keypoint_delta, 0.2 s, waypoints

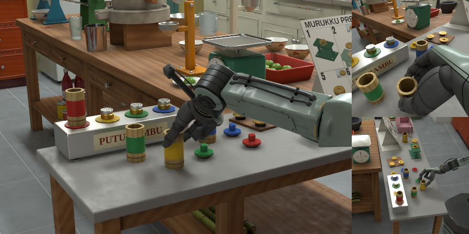R -10 447 1260, -56 77 31, 49 0 87, 40, tips 19 25 149, 31 84 150, 8 84 150, -13 49 80. Camera 520, -1 30 95, 100 2 0

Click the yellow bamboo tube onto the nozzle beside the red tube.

R500500500509500515492500485t502525494i499489497m500489496r500500497
